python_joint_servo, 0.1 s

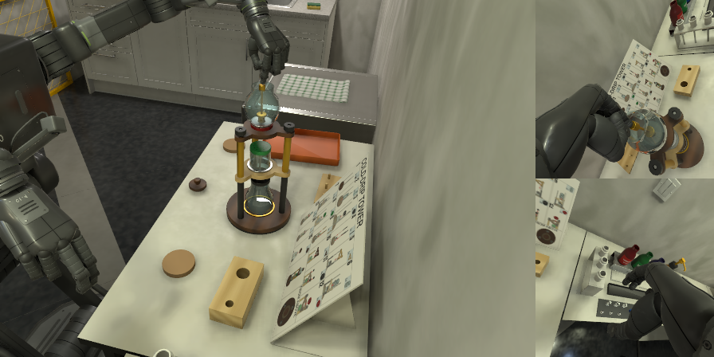R joints 83 62 -59 130 -115 106 -103, 399 -269 342, 0 0 -100, 94 -34 0, 69, tips 16 5 124, 21 90 125, 4 89 125, -10 40 66, -21 39 60. L joints 116 53 -98 76 113 -71 -17, 547 291 427, 0 0 -100, -76 65 0, 0, tips 21 -44 80, 17 -47 124, 6 -44 75, -10 -40 66, -23 -38 59. Torso joints 378. Base. Camera 754 -564 803, -17 78 -61, 97 24 4
right.servo_j([1.443, 1.086, -1.038, 2.275, -2.014, 1.845, -1.797])
right.gripper.move(0.069)
right.move_thumb(0.016, 0.005, 0.124)
right.move_index(0.021, 0.090, 0.125)
right.move_middle(0.004, 0.089, 0.125)
right.move_ring(-0.010, 0.040, 0.066)
right.move_little(-0.021, 0.039, 0.060)
left.servo_j([2.030, 0.917, -1.707, 1.326, 1.967, -1.234, -0.295])
left.gripper.move(0.000)
left.move_thumb(0.021, -0.044, 0.080)
left.move_index(0.017, -0.047, 0.124)
left.move_middle(0.006, -0.044, 0.075)
left.move_ring(-0.010, -0.040, 0.066)
left.move_little(-0.023, -0.038, 0.059)
torso.move(0.378)
base.move(0.000, 0.000, 0.000)

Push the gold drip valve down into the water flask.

right.servo_j([1.444, 1.085, -1.039, 2.274, -2.014, 1.846, -1.797])
right.move_thumb(0.015, 0.005, 0.124)
right.move_middle(0.004, 0.089, 0.126)
left.servo_j([2.008, 0.928, -1.711, 1.343, 1.956, -1.215, -0.296])
left.move_index(0.016, -0.051, 0.126)
